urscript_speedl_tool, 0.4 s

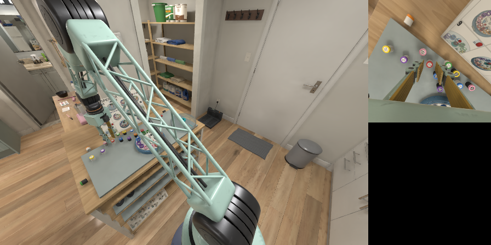R -549 669 636, 0 100 0, 25 0 97, 43. Base. Camera 746, 0 63 77, 100 0 0

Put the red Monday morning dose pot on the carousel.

speedl(in_tool([-0.003, -0.001, 0.044, 0.00, 0.00, 0.00]), a=5)
rq_move(193)
set_base([0.000, 0.000, 0.000])
